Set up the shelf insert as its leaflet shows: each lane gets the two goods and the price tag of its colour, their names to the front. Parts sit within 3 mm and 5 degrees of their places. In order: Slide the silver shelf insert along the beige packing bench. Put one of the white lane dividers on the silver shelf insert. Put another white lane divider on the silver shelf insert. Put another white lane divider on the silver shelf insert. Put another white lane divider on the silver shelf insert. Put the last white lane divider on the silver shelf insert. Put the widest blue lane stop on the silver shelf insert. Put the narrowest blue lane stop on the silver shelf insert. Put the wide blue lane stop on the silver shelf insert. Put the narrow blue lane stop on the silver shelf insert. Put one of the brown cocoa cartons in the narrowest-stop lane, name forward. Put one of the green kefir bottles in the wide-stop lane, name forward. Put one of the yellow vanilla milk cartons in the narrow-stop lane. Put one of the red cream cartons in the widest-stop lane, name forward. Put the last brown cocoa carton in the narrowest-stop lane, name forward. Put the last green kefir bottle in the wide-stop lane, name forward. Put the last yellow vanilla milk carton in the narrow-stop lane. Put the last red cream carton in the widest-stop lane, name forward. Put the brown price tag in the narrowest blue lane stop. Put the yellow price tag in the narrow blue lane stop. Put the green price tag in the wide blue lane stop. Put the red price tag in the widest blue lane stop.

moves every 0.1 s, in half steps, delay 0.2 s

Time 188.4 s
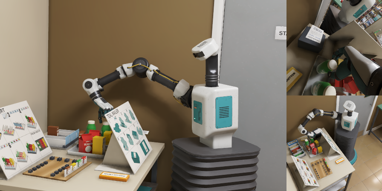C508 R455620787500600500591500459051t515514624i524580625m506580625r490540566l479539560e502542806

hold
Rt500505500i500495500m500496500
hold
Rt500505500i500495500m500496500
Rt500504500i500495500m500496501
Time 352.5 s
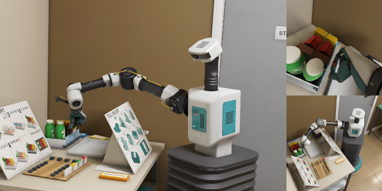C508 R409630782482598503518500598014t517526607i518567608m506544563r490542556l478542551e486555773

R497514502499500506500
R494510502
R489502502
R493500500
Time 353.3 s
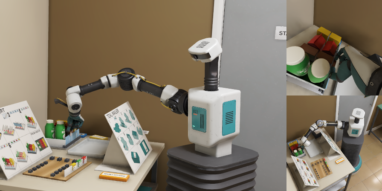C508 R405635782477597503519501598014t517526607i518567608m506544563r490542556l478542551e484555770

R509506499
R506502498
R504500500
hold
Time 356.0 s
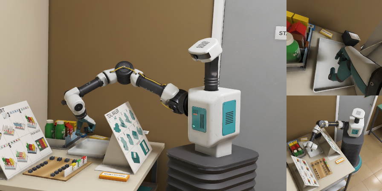C508 R431632751487598512564499577019t517523607i517572608m506543574r490540566l478539560e480545756

R511498488499504498500
hold
hold
hold
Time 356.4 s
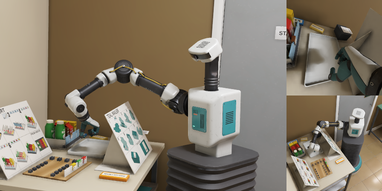C508 R435632745489599513569498572019t517523607i517572608m506543574r490540566l478539560e479544754

hold
B500500503
B500500514
B500500530
B500500545
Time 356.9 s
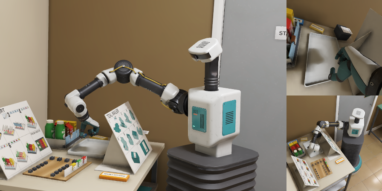C508 R435632744489599512569498572019t517523607i517572608m506543574r490540566l478539560e478544752

B499499556
B499499565
B500499569
B500500571
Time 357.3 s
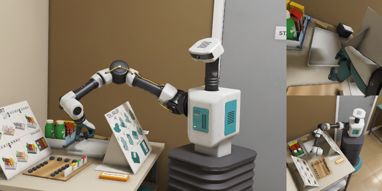C508 R430632726488599511560499580019t517523607i517572608m506543574r490540566l478539560e473544740

B499500569
B499499563
B500499553
B500500540
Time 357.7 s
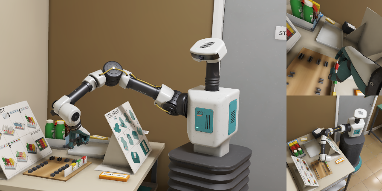C508 R427633693486599508542498591019t517523607i517572608m506543574r490540566l478539560e466544716

B500500526
hold
R504496502
hold
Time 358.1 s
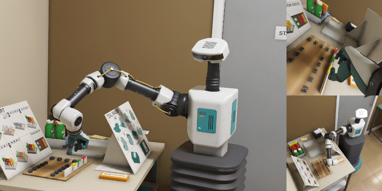C508 R429632673485599507530498595019t517523607i517572608m506543574r490540566l478539560e465544701

hold
hold
hold
R503516498
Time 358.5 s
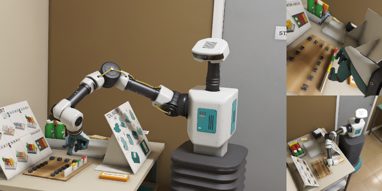C508 R429632673485599506530499595019t517523607i517572608m506543574r490540566l478539560e465544701

R505534497499500503500
R505542497
R505538497
R503532501
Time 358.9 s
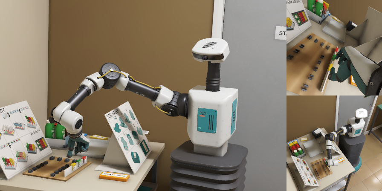C508 R429636672484599506530499595019t517523607i517572608m506543574r490540566l478539560e464546698

R503524501
R503512501
R503500501
hold
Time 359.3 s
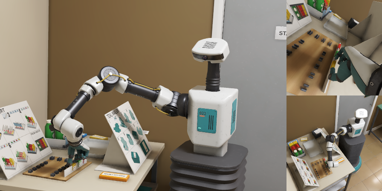C508 R430645672484598506530499595019t517523607i517572608m506543574r490540566l478539560e464549694

hold
Rt501505500i501495500
hold
Rt500504500i500495500
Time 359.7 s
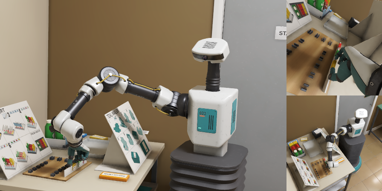C508 R430645672484599506530499595019t517523607i517572608m506543574r490540566l478539560e464549694

Ri501495500
Rt499499499i500497499
Rt500502498i501496497m500500497r500500498l501501498
Rt501504498i501495497r500500497
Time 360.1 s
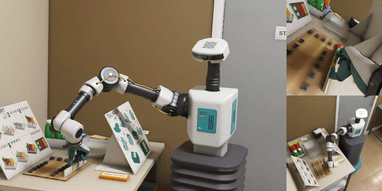C508 R430645672484599506530499595014t517527607i517567609m506543574r490540566l478539560e464549694

Ri501496498m500500497l501501497
Rt500506498i501494498m500500497r500500497
Rm500500497r500500497l501500498
Rm500500497r500500497l500500498
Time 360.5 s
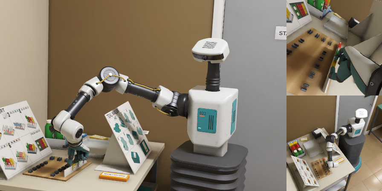C508 R430645672484599506530499595014t518526607i518566608m506544571r490540563l479540557e464549694

hold
Rm500500497r500501497l500500498
hold
R502498499m500500497r500501497l500501498
hold
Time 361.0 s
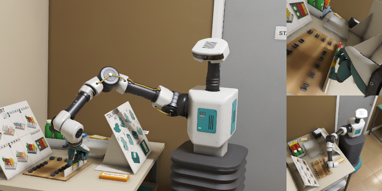C508 R430645672484599506530499595014t517526607i518567608m506544567r490541560l479540554e464549694

hold
Rm500501499r500501499l500501498
hold
R503490501
R503478501
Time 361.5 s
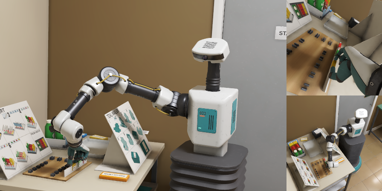C508 R429645672484599506530499595014t517526607i518567608m506544564r490542557l478541552e464549694

R500464500500498500500
R496452500500496500500
R482450505498490501500
R457458511494482502500
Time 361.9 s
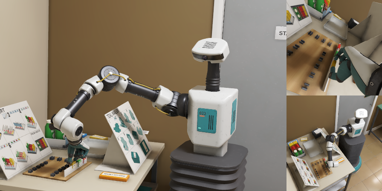C508 R429641671484599506529499596014t517526607i518567608m506545563r490542556l478542551e464547696

R443470515491478501500
R443478515491480501500
R459484510494486502500
R483490506
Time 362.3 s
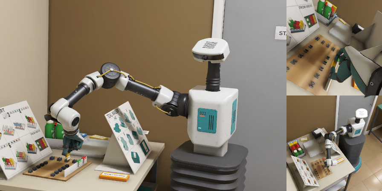C508 R421633673484599500518503598014t517526607i518567608m506545563r490542556l478542551e464545702

hold
hold
hold
B500500497
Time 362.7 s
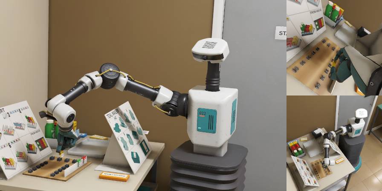C508 R415632674483599496512506599014t517526607i518567608m506545563r490542556l478542551e464546704

B500500487
B500500473
B501500460
B501500449
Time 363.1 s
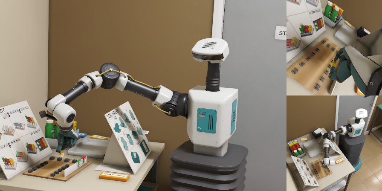C508 R415632676483599497514505599014t517526607i518567608m506545563r490542556l478542551e464546706

B501500439
B501500432
B501500427
B501500425
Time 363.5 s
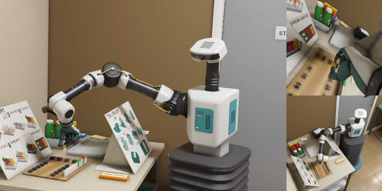C508 R414632706483599500531506595014t517526607i518567608m506545563r490542556l478542551e468546730

B501500427
B501500431
B501500437
B501500447
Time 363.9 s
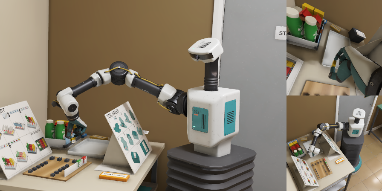C508 R419632739483599503549506587014t517526607i518567608m506545563r490542556l478542551e475546749

B501500458
B500500472
B500500485
hold
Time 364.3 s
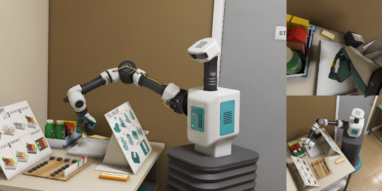C508 R428632766484599506562506578014t517526607i518567608m506545563r490542556l478542551e485546766

hold
hold
hold
hold
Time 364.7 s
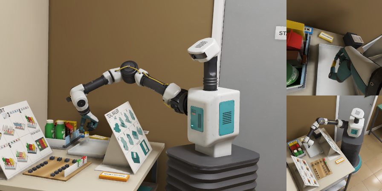C508 R430632770484599506564506576014t517526607i518567608m506545563r490542556l478542551e487546769

R492492529502490499500
R480490558506480498500
R472488579506474498500
R469488589506470498500
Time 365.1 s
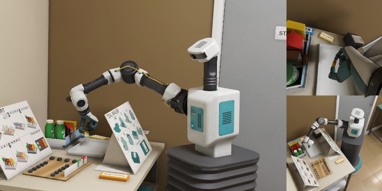C508 R429631772484599506562505578014t517526607i518567608m506545563r490542556l478542551e487546770

R467486597504466500500
R469486596503466501500
R472490589503468501500t501505498r499501499
R477496579503468501500
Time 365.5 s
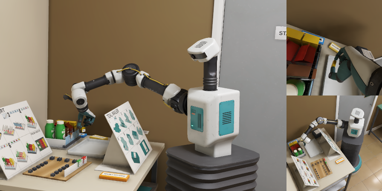C508 R421630790484599506544501590014t517526607i518567608m506545563r490542556l478542551e490550777

R482502561503472501500
R489506543503480501500
R495504522501488502500
R502498506501496502500
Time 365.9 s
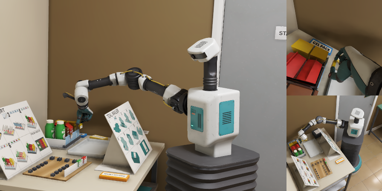C508 R415629807484599503523500597014t518526607i518567608m506545563r489543556l478542550e493556784

hold
hold
hold
hold
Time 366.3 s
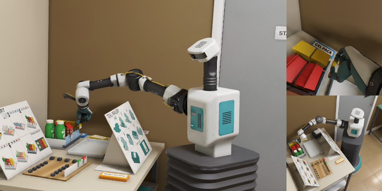C508 R414630810483598503518500598014t518526607i518567608m506545563r489543556l478542550e494557785

hold
R506496498
hold
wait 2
R502502499499500503500
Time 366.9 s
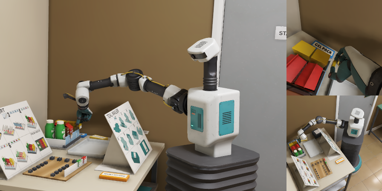C508 R414630810483598504518500598014t518526607i518567608m506545563r489543556l478542550e494557785

R498510501499498506500
R497512502499498506500
R497510502500498504500
R494504502
R491502501
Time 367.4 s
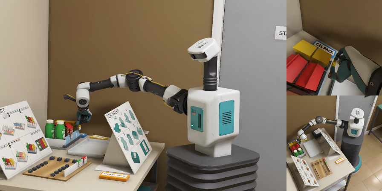C508 R413633810480598503518501598014t518526607i518567608m506545563r489543556l478542550e494558785

R494500499
R501500497
R506504498
R507508500
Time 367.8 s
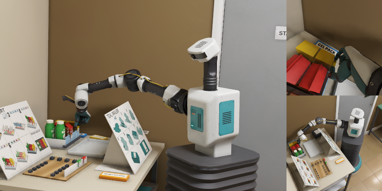C508 R411634810479598503517501599014t518526607i518567608m506545563r489543556l478542550e492558782

R509508499
R508504497
R508502497
R506500498
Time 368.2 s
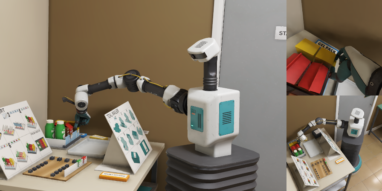C508 R411637810479598503517501599014t518526607i518567608m506545563r489543556l478542550e491559782

R506498498
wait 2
Rt500503499i500497499
Rt501500500i500499500
Rt500498500i500502500
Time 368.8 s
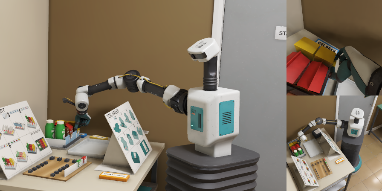C508 R411638810479598503517501599014t518526607i518567608m506545563r489543556l478542550e491559782

Rt499495501i500504500
Rt499497500i500505500m500500501r500499501l500500501
Rm500499505r500498504l500499504
Rt499500499m500500506l501497504
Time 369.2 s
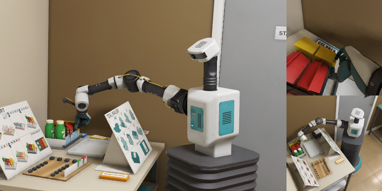C508 R411638810479598503517501599017t518524607i518568608m506545563r489543556l478542550e491559782

Ri499500499m500500506r500499507l501499504
R509488492500502500500m500500506
R520472480501506497500l500500502
R530468457498508494500m500500503r500500502l500500502
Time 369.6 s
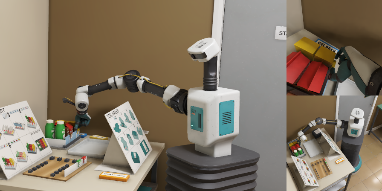C508 R411638810479598503517501599020t517522606i517571608m506544569r490541561l478539555e491559782

R536476430499508491500r500500502
R540486410500508493500l501500502
R542492402500506493500
R542496402498506494500
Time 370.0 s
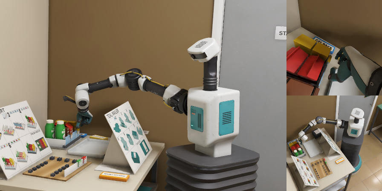C508 R416633802483598503522500598020t517522606i517571607m506544574r490541565l478540557e493556783

R542498402498506494500l500499501
R545496403498504494500
R546496404497504495500
R549496405497504495500
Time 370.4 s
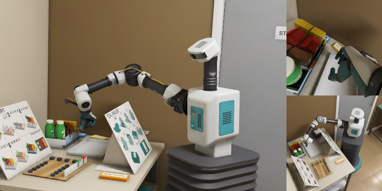C508 R425633781487599504526499596020t517522606i517571607m506544574r490541566l478539559e491549778

R549496405498506497500
R547496406498504497500
R548496408498504497500
R546496416498504497500
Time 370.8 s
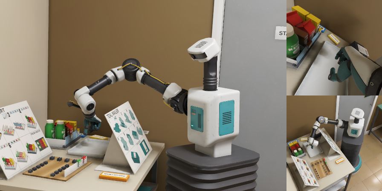C508 R436633759491599504530499595020t517522606i517571607m506544574r490541566l478539559e488540765

R543496425498504497500
R529496448
R515496476
R507496496497500499500
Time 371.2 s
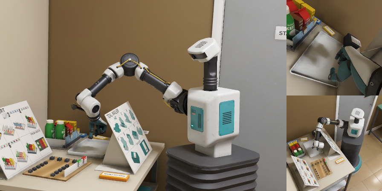C508 R444632744493600504532498595020t517522606i517571607m506544574r490541566l478539559e486535755

hold
hold
hold
R501496497
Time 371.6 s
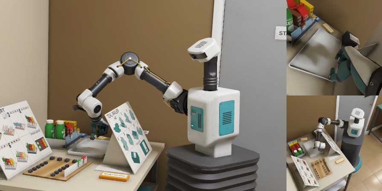C508 R446632741493600503533499595020t517522606i517571607m506544574r490541566l478539559e486533753

R499496498
hold
hold
hold
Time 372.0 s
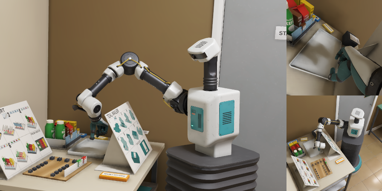C508 R446632741493600503533499595020t517522606i517571607m506544574r490541566l478539559e486533753

B502502500
B509508501
R502496496 B519517503
B528526505
B535533506
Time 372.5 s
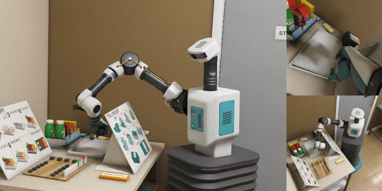C508 R445632740493600502532500595020t517522606i517571607m506544574r490541566l478539559e485533751

B540537507
B542539507
B541539507
B538536506
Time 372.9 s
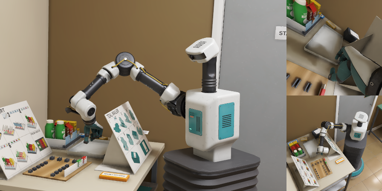C508 R440632717493600503531499595020t517522606i517571607m506544574r490541566l478539559e480533730

B533530506
B526524505
B517516503
hold
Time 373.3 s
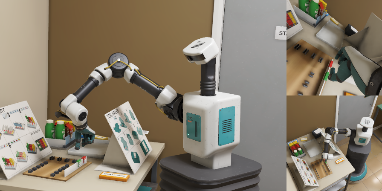C508 R434632691493600503529499596020t517522606i517571607m506544574r490541566l478539559e474534706

hold
hold
hold
hold
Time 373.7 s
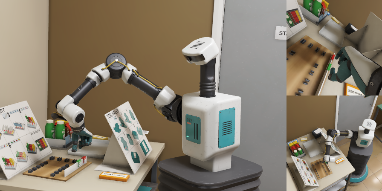C508 R433632685493600503528499596020t517522606i517571607m506544574r490541566l478539559e473534701

hold
hold
hold
hold
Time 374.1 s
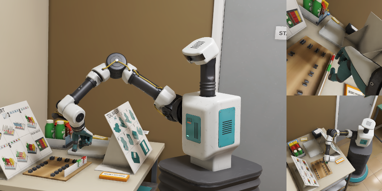C508 R433632686493600503528499596020t517522606i517571607m506544574r490541566l478539559e472533699

R506516498
R510536496499500503500
R507544496
R503540498
